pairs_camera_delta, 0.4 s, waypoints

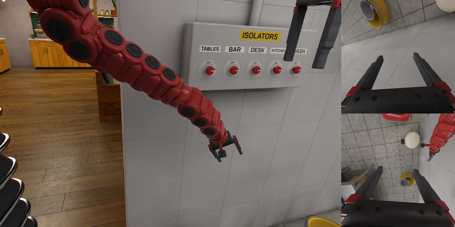R 267 -111 414, -5 92 39, -8 -39 92, 80. L 245 175 852, 46 62 64, -88 40 25, 80. Camera 1268, 5 -92 -39

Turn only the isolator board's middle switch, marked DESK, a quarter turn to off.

R: position x=+0 y=+0 z=+0 rotation rx=+0.1 ry=+0.0 rz=+0.0 | L: position x=+64 y=-135 z=-55 rotation rx=+8.8 ry=-13.9 rz=-1.2
